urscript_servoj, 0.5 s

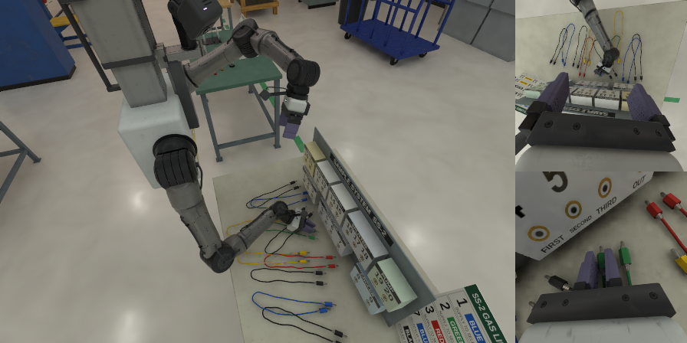R joints 1 21 -30 94 -43 -63 -99, 486 -282 23, 74 -48 -47, -54 -84 0, 15. L joints 117 -2 -97 80 140 -79 64, 401 -165 524, -34 -21 -92, 17 94 -28, 94. Torso joints 512. Base. Camera 175 -768 1033, 13 66 -74, 96 -26 -6
servoj([0.0219, 0.3618, -0.5311, 1.6419, -0.7429, -1.1074, -1.7223]) # right
rq_move(215) # right
servoj([2.0358, -0.0433, -1.6947, 1.3903, 2.4441, -1.3783, 1.1225]) # left
rq_move(0) # left
set_torso([0.512])
set_base([0.000, 0.000, 0.0000])

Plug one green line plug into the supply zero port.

servoj([-0.0186, 0.3906, -0.5435, 1.7737, -0.7160, -1.1500, -1.7863]) # right
rq_move(255) # right
servoj([2.0357, -0.0432, -1.6947, 1.3918, 2.4441, -1.3770, 1.1234]) # left
